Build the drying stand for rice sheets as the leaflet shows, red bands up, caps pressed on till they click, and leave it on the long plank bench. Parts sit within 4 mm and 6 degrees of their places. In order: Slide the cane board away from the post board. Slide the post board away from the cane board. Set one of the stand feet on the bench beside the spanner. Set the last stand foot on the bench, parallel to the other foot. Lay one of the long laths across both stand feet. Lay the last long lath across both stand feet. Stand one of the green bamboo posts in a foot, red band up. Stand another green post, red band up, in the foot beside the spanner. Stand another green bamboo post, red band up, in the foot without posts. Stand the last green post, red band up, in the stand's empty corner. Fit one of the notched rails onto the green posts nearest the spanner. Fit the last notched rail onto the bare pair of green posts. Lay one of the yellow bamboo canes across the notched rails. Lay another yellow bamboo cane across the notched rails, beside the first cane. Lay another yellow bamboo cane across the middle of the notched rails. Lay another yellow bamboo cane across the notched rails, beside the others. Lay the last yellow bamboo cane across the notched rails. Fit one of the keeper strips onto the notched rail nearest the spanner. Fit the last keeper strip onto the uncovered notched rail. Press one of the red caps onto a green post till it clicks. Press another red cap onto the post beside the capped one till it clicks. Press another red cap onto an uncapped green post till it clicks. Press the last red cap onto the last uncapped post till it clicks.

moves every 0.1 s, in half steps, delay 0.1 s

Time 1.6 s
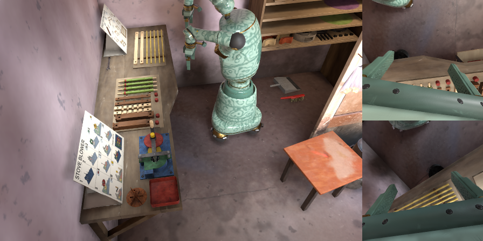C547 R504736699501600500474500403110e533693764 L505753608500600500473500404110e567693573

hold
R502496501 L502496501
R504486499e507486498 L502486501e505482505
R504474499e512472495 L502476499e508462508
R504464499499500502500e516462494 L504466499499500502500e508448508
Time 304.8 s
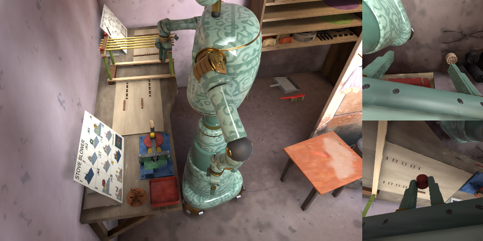C547 R460739604484597483566498425023e536693637 L525808424493600507481505402110e541689387

R524452589501504502500e544442525
R526452587499506503500e543458513
R528454586498508501500e540476504
R526460580500510500500e531490497
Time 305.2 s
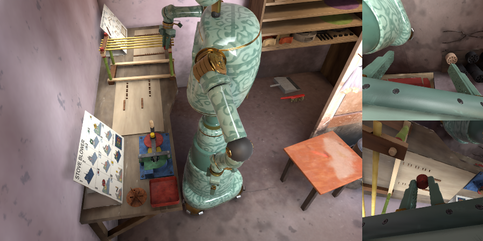C547 R465728624482597483564499423023e546681643 L525808424493600507481505402110e541689387

R523470571500514500500
R516492544500512500500
R506512517502508499500
R500512504
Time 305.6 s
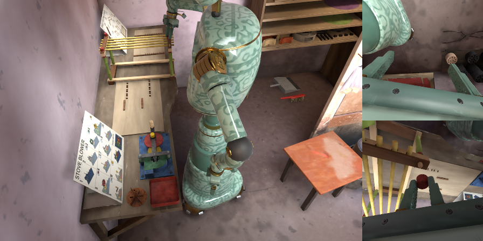C547 R470721638479596484557498418023e552680642 L525808424493600507481505402110e541689387

hold
hold
hold
hold
R502508499
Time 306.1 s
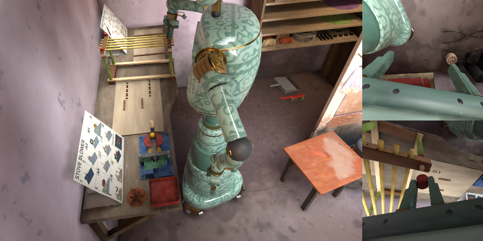C547 R470723639479597485556499417023e552680642 L525808424493600507481505402110e541689387

R502516499
R501516497
R501516497
R502516499
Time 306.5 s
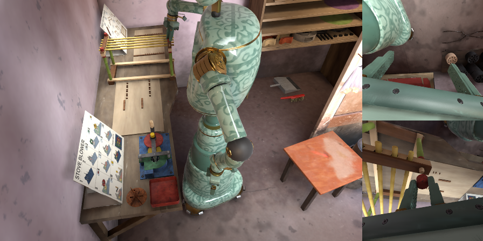C547 R470726639480597485556499417023e552682641 L525808424493600507481505402110e541689387

R500516500499502503500
R500518500
R501518497500500500500
R499518498
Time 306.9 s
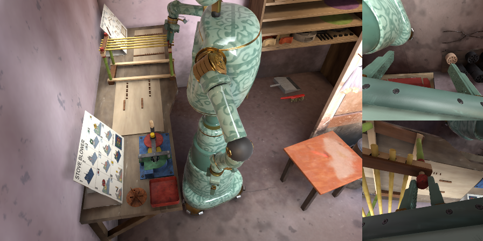C547 R470730638479596485555499417023e553685639 L525808424493600507481505402110e541689387

R500516500
R500510500
hold
hold
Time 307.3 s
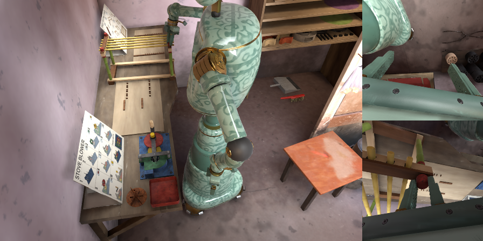C547 R470733638479597485555499417023e553686638 L525808424493600507481505402110e541689387

R500504500
R500510500
R500512500
R502516499
R503522501e501518490
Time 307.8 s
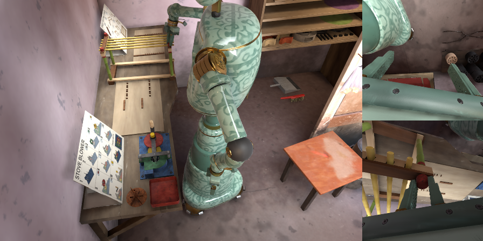C547 R470734638478596485555500417023e553687638 L525808424493600507481505402110e541689387

R501526502
R503526501
R503524501
R501518502
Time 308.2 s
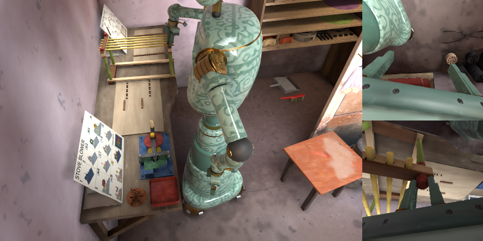C547 R470734638477596485555500417023e553689637 L525808424493600507481505402110e541689387

R501512502
R503506501
R503500501
R503494501
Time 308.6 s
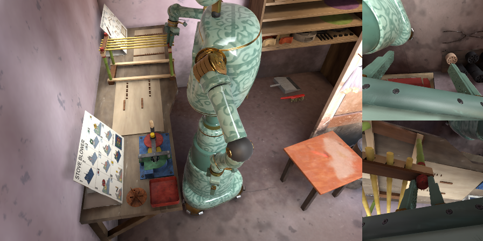C547 R470734638478596485555500417023e553688637 L525808424493600507481505402110e541689387

R500488500
R500490500
hold
hold
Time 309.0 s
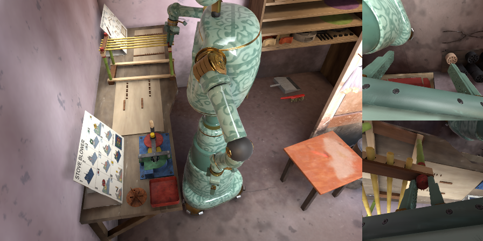C547 R470733638479596485555499417023e553687638 L525808424493600507481505402110e541689387

R502502499
R502504499
R500506500
R500506500
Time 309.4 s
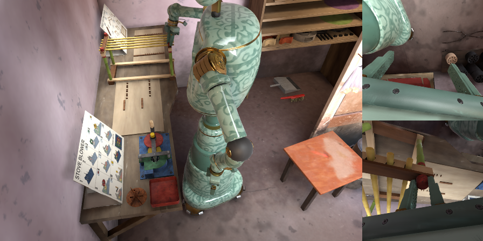C547 R470734638479596485555499417023e553687638 L525808424493600507481505402110e541689387

R500504500
hold
hold
R500502500500500500515
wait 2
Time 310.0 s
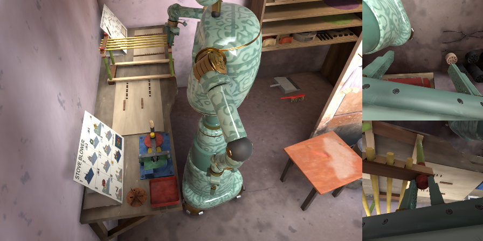C547 R470734638478596485555499417025e553688638 L525808424493600507481505402110e541689387

hold
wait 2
R500478500
R504458500
R520460497
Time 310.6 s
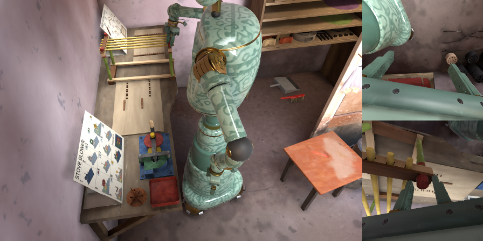C547 R470733638478596485555499417038e553687638 L525808424493600507481505402110e541689387

R538466497
R565470495e554508476
R586470491e571514463
R599470488e579508456
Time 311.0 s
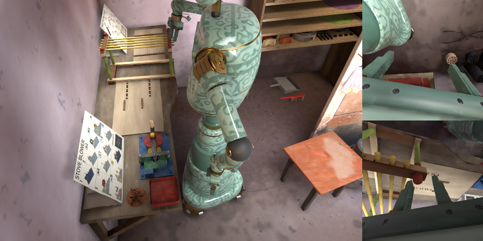C547 R478724638478596485555500417038e561685637 L525808424493600507481505402110e541689387

R596470488e578500454
R579476487e563494461
R558482488e545492470
R532490494
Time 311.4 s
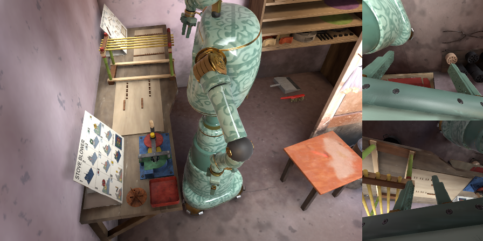C547 R498718635478596486555500416038e577686627 L525808424493600507481505402110e541689387

R511498498
hold
hold
hold
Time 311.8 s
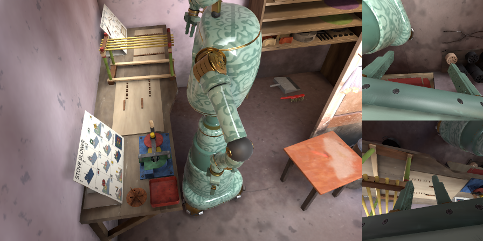C547 R502717634478596485555500417038e580686624 L525808424493600507481505402110e541689387

hold
hold
hold
hold
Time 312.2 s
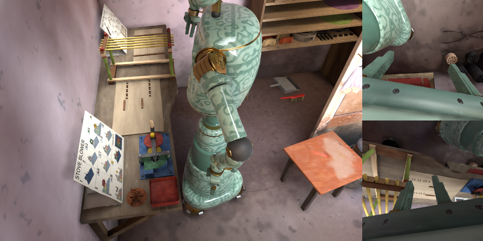C547 R502717634478597485555499417038e580685624 L525808424493600507481505402110e541689387

hold
hold
hold
hold
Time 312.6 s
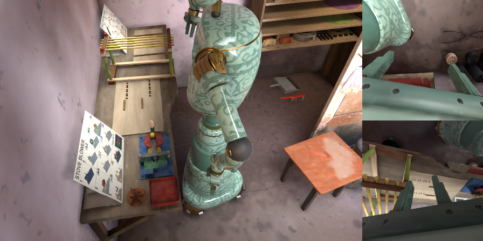C547 R502717634479597485555499417038e580685624 L525808424493600507481505402110e541689387

done
